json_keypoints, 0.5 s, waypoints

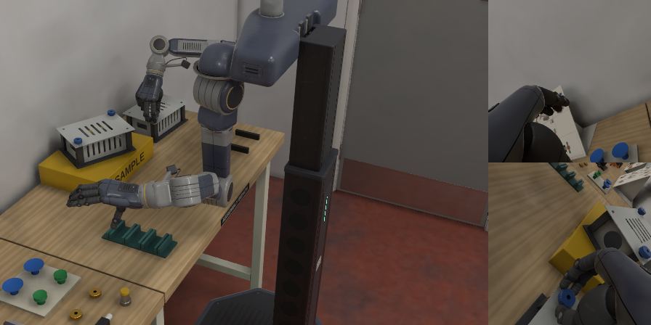R 484 -152 954, 0 -1 -100, -14 99 -1, 20, tips 16 30 124, 24 64 125, 5 65 124, -9 40 58, -22 41 52. L 262 518 1077, 61 21 -77, -72 -26 -64, 96, tips 15 12 123, 21 -106 124, 4 -106 125, -13 -107 122, -28 -104 102. Base. Camera -513 1530 2009, 31 -79 -54, -92 -39 4
{"right": {"points": [484.5, -151.0, 1074.2, 486.9, -171.5, 954.3, 481.4, -131.9, 954.1], "thumb": [15.9, 29.7, 123.8], "index": [24.5, 64.2, 124.8], "middle": [5.4, 65.0, 124.3], "ring": [-9.5, 40.4, 57.7], "little": [-21.9, 40.7, 51.9]}, "left": {"points": [189.3, 492.6, 1168.8, 220.1, 503.3, 1039.5, 303.8, 533.3, 1114.1], "thumb": [15.0, 12.0, 123.1], "index": [21.1, -105.6, 124.2], "middle": [4.0, -106.2, 125.3], "ring": [-12.6, -106.9, 121.5], "little": [-28.1, -104.4, 102.2]}, "base": [0.0, 0.0, 0.000]}

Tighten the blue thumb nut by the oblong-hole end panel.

{"right": {"points": [485.5, -151.0, 1075.8, 494.3, -168.7, 955.9, 475.9, -134.8, 955.7], "thumb": [15.7, 29.9, 123.7], "index": [23.6, 62.3, 124.8], "middle": [5.5, 62.8, 123.2], "ring": [-9.6, 40.9, 58.0], "little": [-21.1, 41.1, 51.4]}, "left": {"points": [188.8, 492.7, 1168.6, 219.7, 503.5, 1039.4, 303.4, 533.4, 1114.0]}, "base": [-0.1, 0.0, 0.000]}
